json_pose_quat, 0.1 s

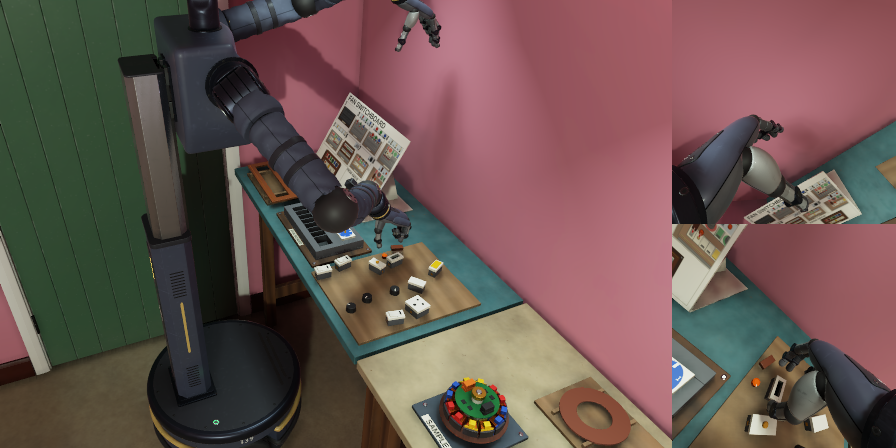R 461 -258 887, 0 0 -100, 99 15 0, 54, tips 16 12 124, 24 81 125, 7 81 125, -10 41 66, -21 39 60. L 607 -65 1372, 0 0 -100, -100 0 0, 96, tips 15 12 123, 21 -106 124, 4 -106 125, -13 -107 122, -28 -104 102. Base. Camera -242 -1384 1853, 35 74 -57, 91 -41 3
{"right": {"position": [0.461, -0.258, 0.887], "rotation": [0.000, -0.650, -0.760, 0.000], "gripper": 0.054, "thumb": [0.016, 0.012, 0.124], "index": [0.024, 0.081, 0.125], "middle": [0.007, 0.081, 0.125], "ring": [-0.010, 0.041, 0.066], "little": [-0.021, 0.039, 0.060]}, "left": {"position": [0.607, -0.065, 1.372], "rotation": [0.000, -0.707, 0.707, 0.000], "gripper": 0.096, "thumb": [0.015, 0.012, 0.123], "index": [0.021, -0.106, 0.124], "middle": [0.004, -0.106, 0.125], "ring": [-0.013, -0.107, 0.122], "little": [-0.028, -0.104, 0.102]}, "base": [0.000, 0.000, 0.000]}

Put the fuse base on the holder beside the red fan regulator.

{"right": {"position": [0.472, -0.276, 0.873], "rotation": [0.001, -0.643, -0.766, 0.000], "middle": [0.006, 0.081, 0.125]}}
